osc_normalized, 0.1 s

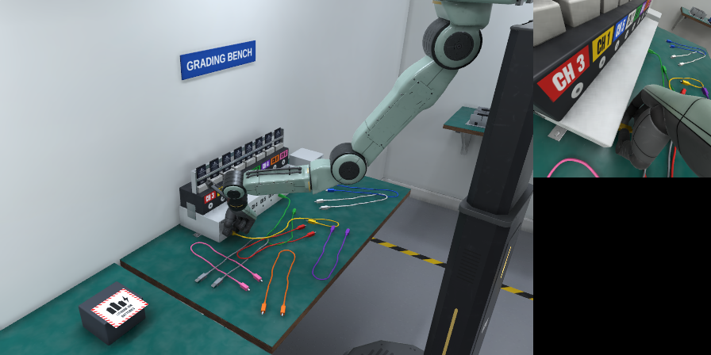R 601 276 19, 22 29 -93, 8 -96 -28, 0, tips 18 43 127, 25 66 131, 8 54 76, -14 51 67. Base. Camera -301 1133 860, 58 -68 -45, -75 -66 2

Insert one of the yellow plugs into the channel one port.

[0.014, 0.006, 0.004, 0.000, 0.000, 0.000, 1.00, 0.000, 0.000, 0.000, 0.000, 0.000, 0.000, 0.000, 0.000, 0.000, 0.000, 0.000, 0.000, 0.000, 0.000, 0.000]
